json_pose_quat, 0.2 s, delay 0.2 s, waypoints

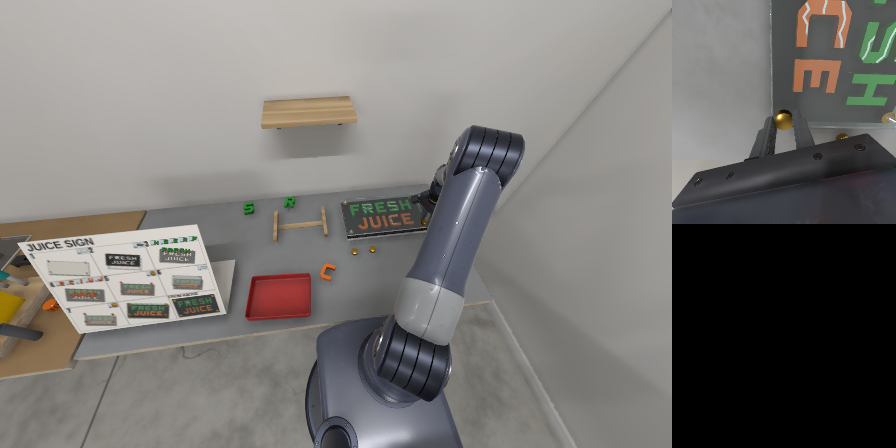R 514 -285 58, 0 0 -100, 95 31 0, 25. Base. Head -8 52. Camera 16 142 749, 61 -8 -79, -14 -99 0
{"arm": {"position": [0.514, -0.285, 0.058], "rotation": [0.002, 0.588, 0.809, 0.001], "gripper": 0.025}, "base": [0.000, 0.000, 0.000], "head": [-0.139, 0.909]}

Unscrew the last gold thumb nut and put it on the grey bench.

{"arm": {"position": [0.513, -0.285, 0.058], "rotation": [0.002, 0.177, 0.984, -0.003], "gripper": 0.015}, "head": [-0.138, 0.909]}
